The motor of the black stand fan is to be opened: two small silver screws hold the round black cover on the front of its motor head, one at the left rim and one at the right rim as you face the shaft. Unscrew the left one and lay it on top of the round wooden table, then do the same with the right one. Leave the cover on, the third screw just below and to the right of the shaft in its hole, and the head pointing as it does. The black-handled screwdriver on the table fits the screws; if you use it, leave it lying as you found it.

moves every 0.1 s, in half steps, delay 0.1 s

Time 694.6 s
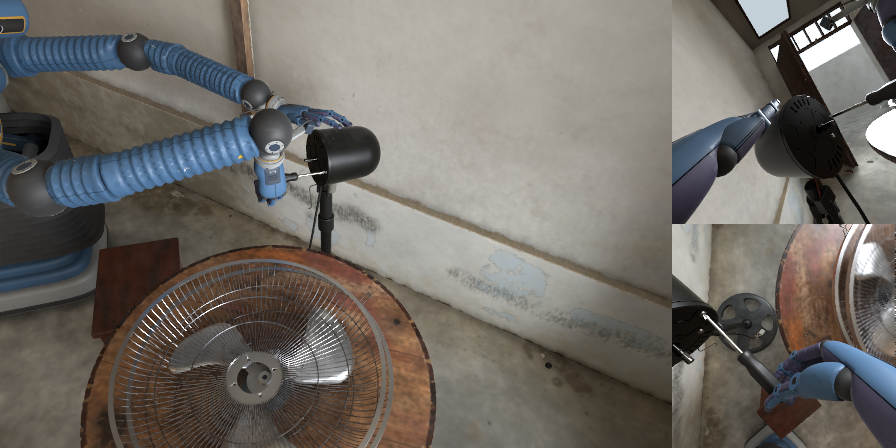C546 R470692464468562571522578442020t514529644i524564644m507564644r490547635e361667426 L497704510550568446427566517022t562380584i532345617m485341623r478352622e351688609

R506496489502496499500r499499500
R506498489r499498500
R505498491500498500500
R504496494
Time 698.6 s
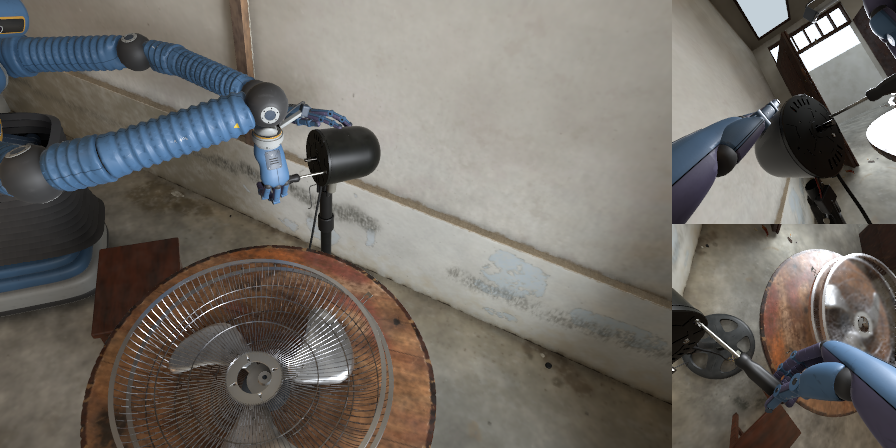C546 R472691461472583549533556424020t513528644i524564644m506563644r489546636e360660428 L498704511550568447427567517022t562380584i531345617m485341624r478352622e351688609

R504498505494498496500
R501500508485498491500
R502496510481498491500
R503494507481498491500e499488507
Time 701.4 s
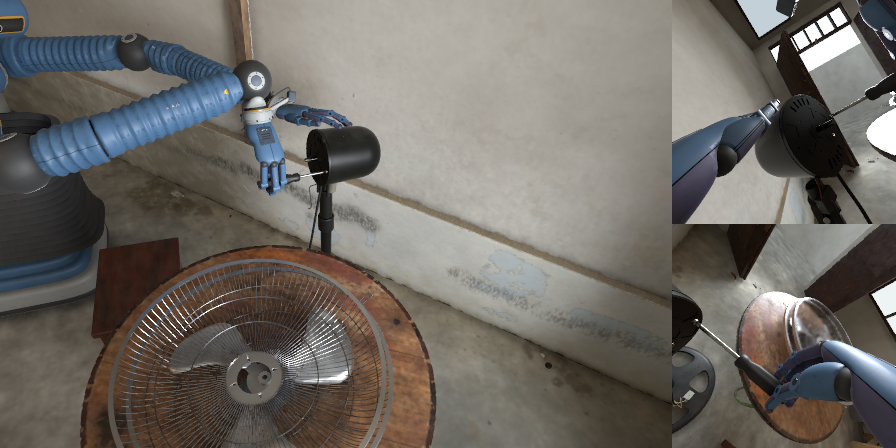C546 R472691461488599508543513411020t512528644i524563644m506564644r489546636e356653428 L498704511550568447427566517022t562380584i531345617m485341624r478352622e351688608

R505502507493498494500
R502502510485498491500
R503500512481498491500r501501500e509512505
R503498512481498491500r501502499e512522504
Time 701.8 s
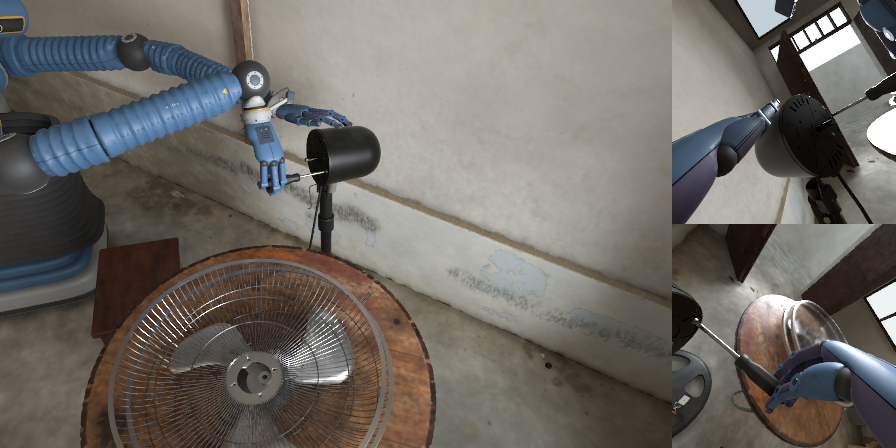C546 R472691462490599503544507410020t512528644i524563644m506564644r489546636e356653428 L498704511550568447427567517022t562380584i531345617m485341624r478352622e351688609

R503500507489498494500r501503499e510518502
Re509510505
R506498504499498498500
Rr501500500
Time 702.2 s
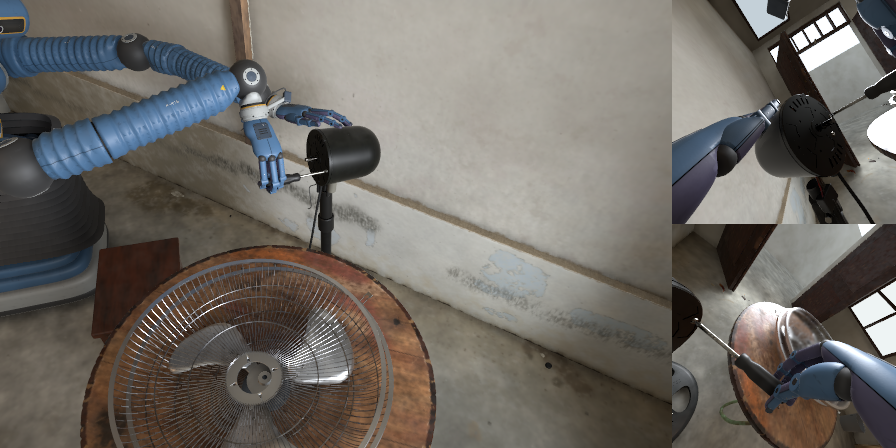C546 R472691462494600494544498410020t513529644i524563644m506564644r490548635e356655427 L498704511551568447428567517022t562380584i530345617m484342624r478353623e351688609

hold
hold
R504500509491498495500
R503500512484498492500
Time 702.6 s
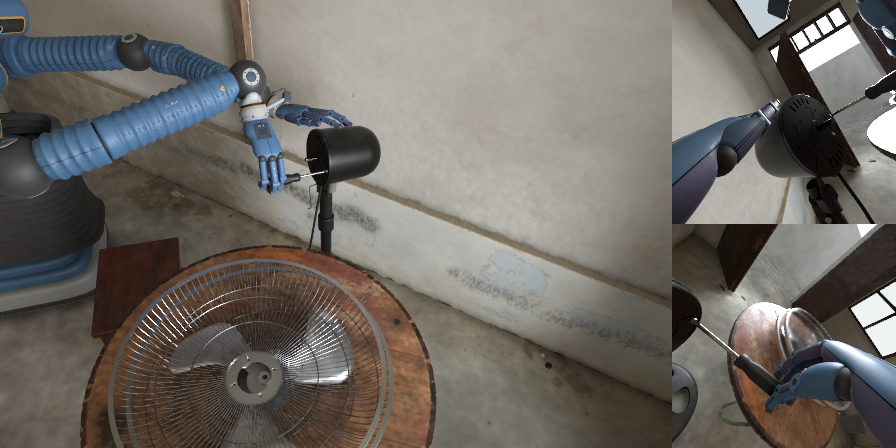C546 R472691461494600494545497411020t513528644i525563644m507564644r490548635e356655427 L498704511551568447428567517022t562380584i530345617m484342624r478353623e351688609

R503500512481498491500
R503498512482498492500
R504498509487498495500
hold
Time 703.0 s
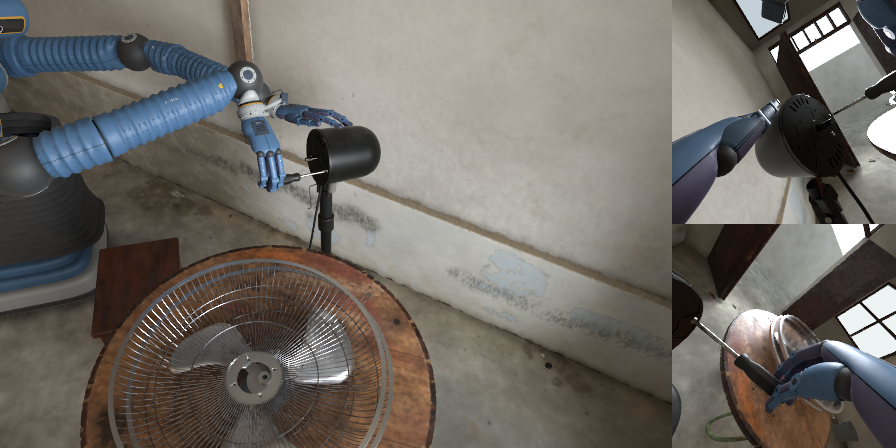C546 R472691462499598482545484412020t513529644i525563644m507564644r490548635e356654427 L498704511551568447428567517022t562380584i530345617m484342624r478353623e351688609

R506500504499498498500
hold
hold
R505500507
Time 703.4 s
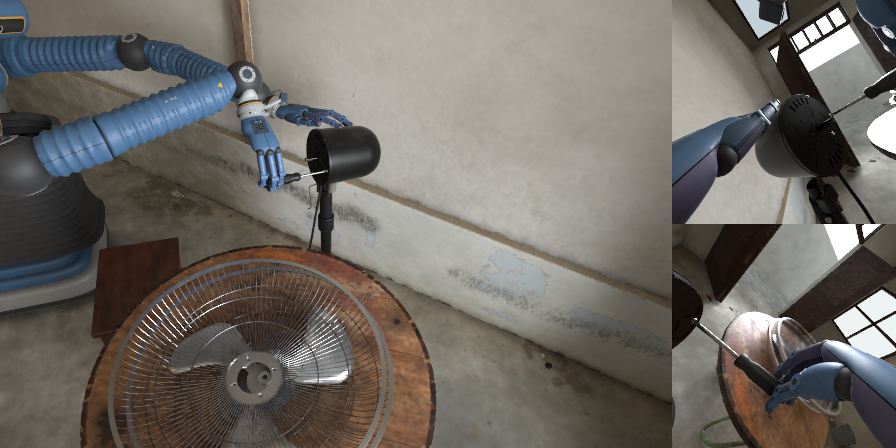C546 R472691462500598480545482413020t513529644i525563644m507564644r490548635e356654427 L498704511551568447428567517022t562380584i530345617m484342624r477353623e351688609

hold
hold
R504502509491498495500
R503502512484498492500
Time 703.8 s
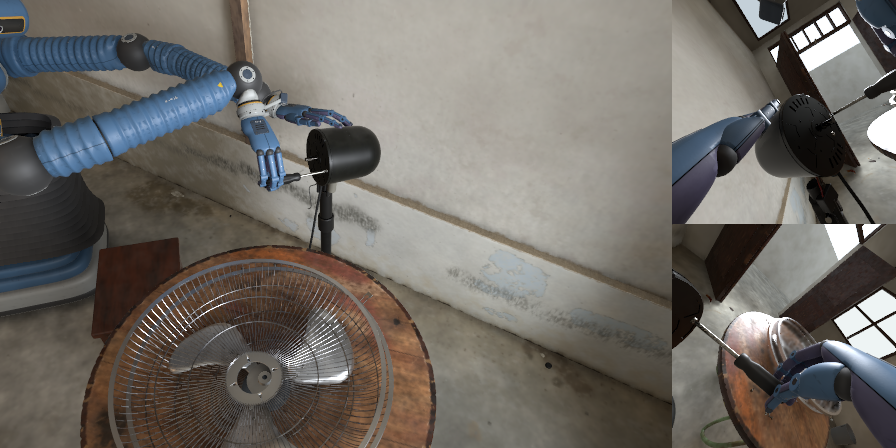C546 R472691462500598480545482413020t513529644i525563644m507564644r490548635e356654427 L498704511551568447428567517022t562380584i530345617m484342624r477353623e351688609

R504502509478496489500e514516507
R504498509479496491500e513520505
R504500509487498495500e510510509
R504498509494498496500
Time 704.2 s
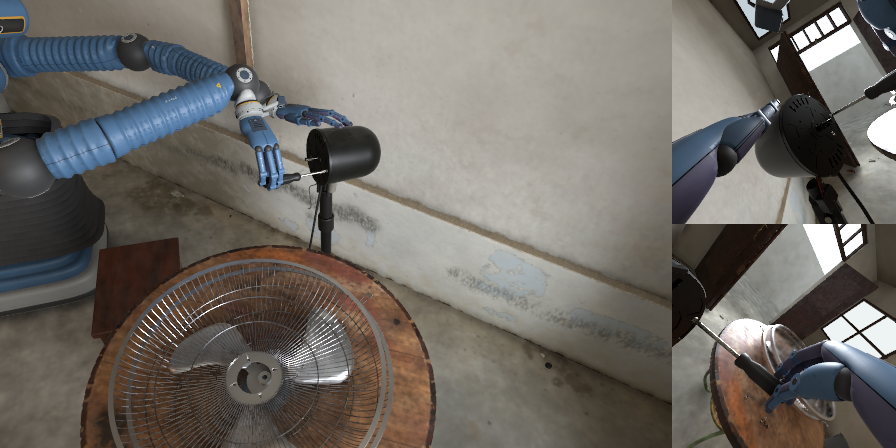C546 R472692462506595468545469416020t513529644i525563644m507564644r490548635e357656427 L498704511551568447428567517022t562380584i530345617m484342624r477353623e351688609

hold
R506500504
hold
hold
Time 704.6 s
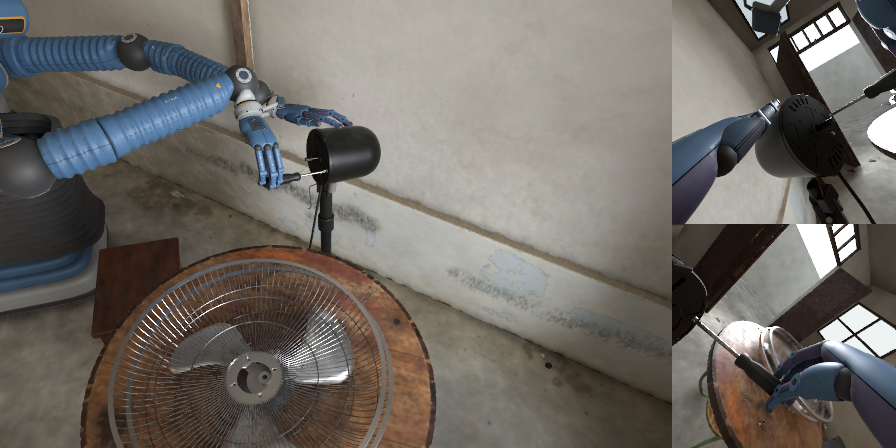C546 R472691462507594467545467417020t513529644i525563644m507564644r490548635e357656427 L498704511551568448428567517022t562380584i530345617m484342624r477353623e351688609

hold
L477536481
L477538481
R508498508 L476538479
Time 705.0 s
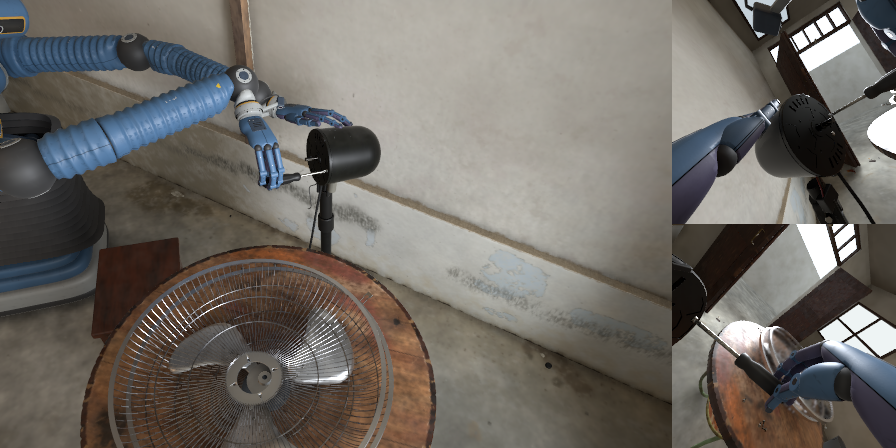C546 R472692462507594467545467417020t513529644i525563644m507564644r490548635e357656427 L498704511551568448428567517022t562380584i530345617m484342624r477353623e351688609

L475538480
Rr499499500 L474540478
R508500508r499498501 L473540477495502530500
Rr499497501
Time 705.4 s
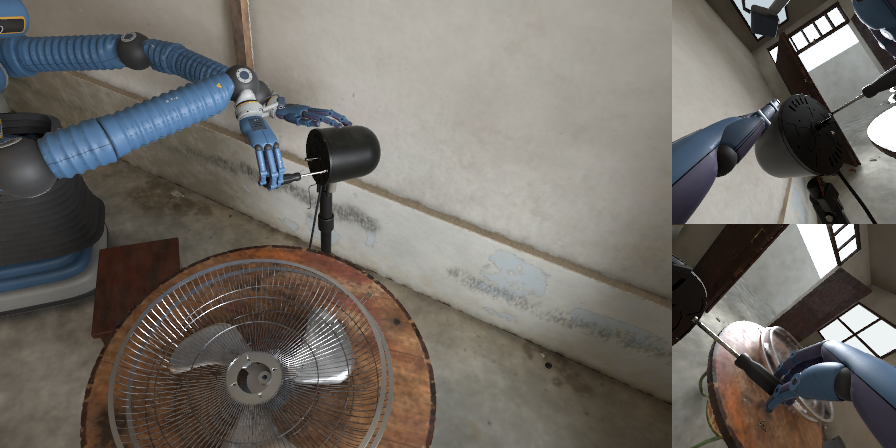C546 R472691462506594467545467417020t512529644i525563644m507564644r490548635e357656428 L498704512551569448428567518022t562380584i529344617m483342624r476353623e351688609

Rr500496500 L472540475
R508498508
Rt506525497r501497498
hold
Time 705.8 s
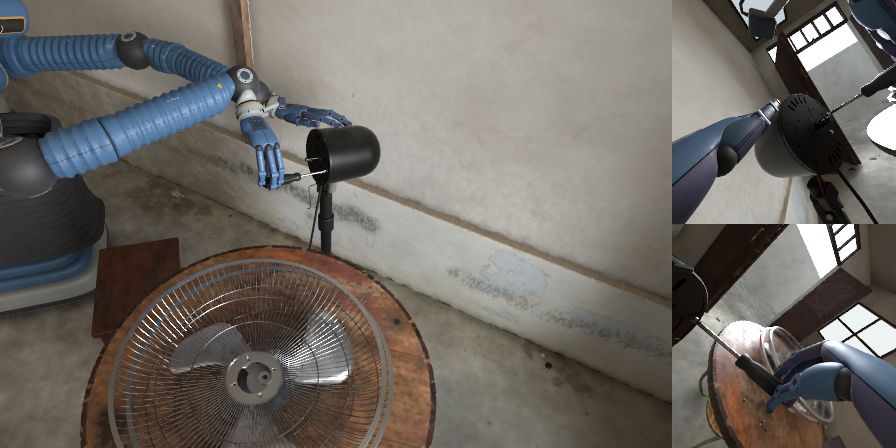C546 R473692462506594467545467417020t511529644i524563644m506564644r489546637e357656428 L498704512551569449428567519022t562380584i528344616m482342624r475353622e351687609

hold
hold
Rr501500499
Rr501500498
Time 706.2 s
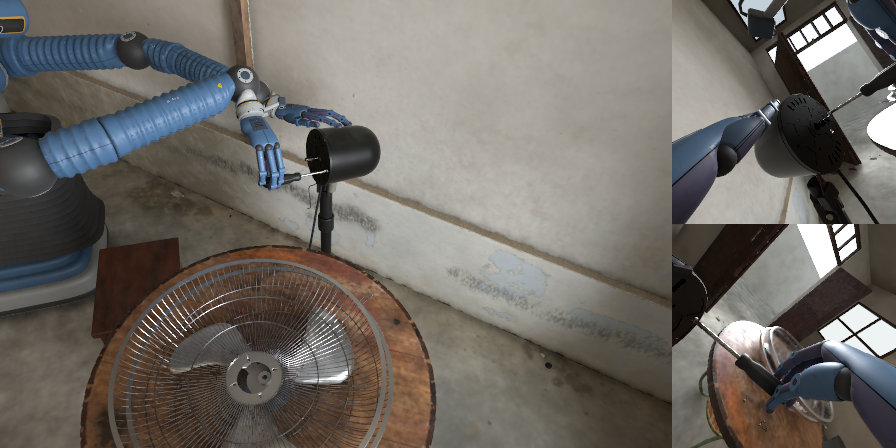C546 R473692462506594467545467417020t512529644i524563644m506564644r489547636e357656428 L498704512552569449429567519022t562380584i528344616m482342624r475353622e351687609

Rr502501498
Rr502499498
hold
R508500508r501496498
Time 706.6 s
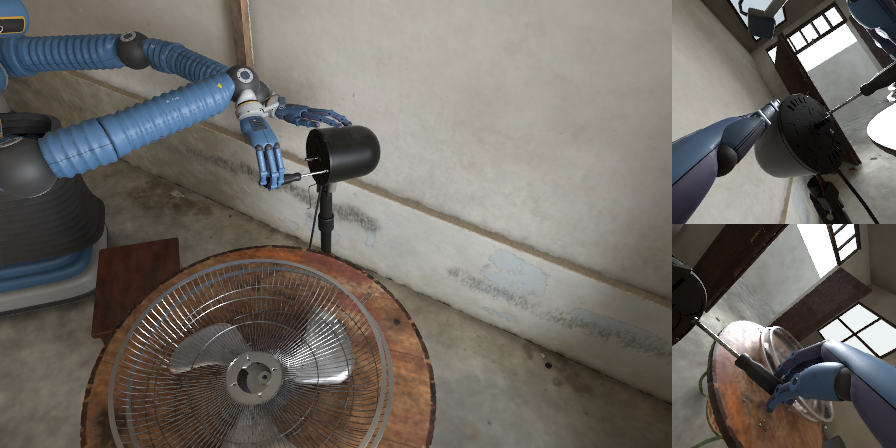C546 R473691462506594467544467417020t512529644i525564644m507564644r490548635e357656428 L498704512552569449429567519022t562380584i527344616m482342624r475353623e351687609

L473540472
hold
L471540473
R510500509 L471540471
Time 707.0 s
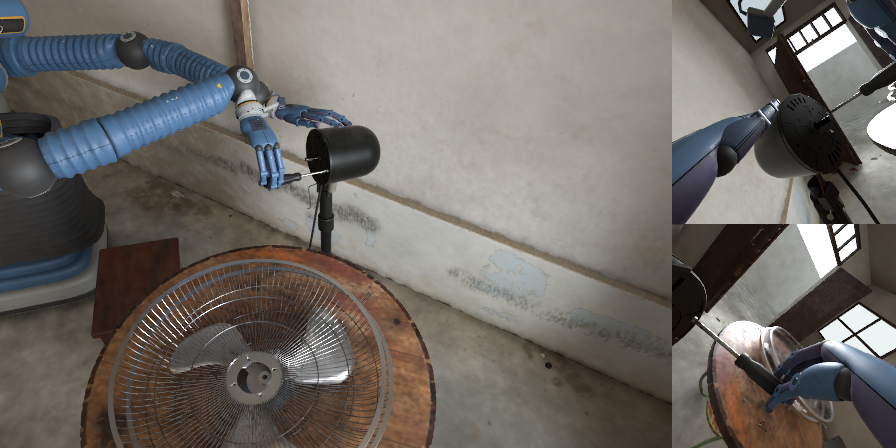C546 R472691462506594467545467417020t513529644i525564644m507564644r490548635e357656428 L498705512552569450429568520022t562380584i527343616m481342624r475353623e351687609

L471542471
R511500511 L471542471
L470542469
R511500511
